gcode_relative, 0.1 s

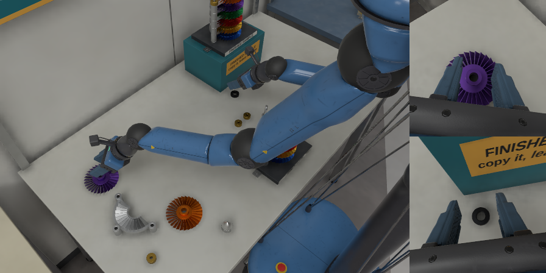R 573 -84 70, 71 0 -71, 0 -100 0, 52. L 641 508 74, 54 45 -71, 64 -77 0, 43. Base. Camera -33 726 1004, 43 -45 -78, -73 -69 -1

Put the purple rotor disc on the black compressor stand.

T1 G91 G1 X0.4 Y0.5 Z-7.7 A-0.2 B-0.2 C0.0 S51.8
T2 G91 G1 X0.5 Y1.2 Z-6.7
